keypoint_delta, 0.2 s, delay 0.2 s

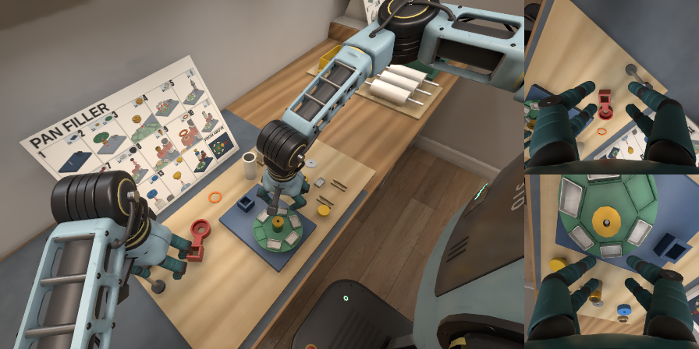R 34 536 340, 5 99 15, -96 0 29, 40, tips 19 -28 131, 19 28 131, -19 27 131, -19 -27 131. L -199 473 160, 1 100 0, -100 1 6, 43, tips 18 30 131, 19 -29 131, -19 -29 131, -19 29 131. Base. Camera 608, -3 79 61, 100 3 0

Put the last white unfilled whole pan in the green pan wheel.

R544484538483502440529501514t500499500i500501500m500501500r500499500 L501500500494499501503500500t500500500i500500500m500500500r500500500 B500500500
